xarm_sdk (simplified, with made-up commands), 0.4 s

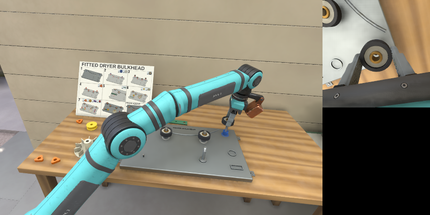R 845 -520 104, -2 14 -99, 98 17 0, 54. Camera 28 -547 595, 78 36 -50, 44 -90 4
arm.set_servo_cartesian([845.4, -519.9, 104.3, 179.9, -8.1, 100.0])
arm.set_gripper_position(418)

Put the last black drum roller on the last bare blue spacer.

arm.set_servo_cartesian([844.5, -522.6, 97.5, 180.0, -8.0, 100.2])
arm.set_gripper_position(342)
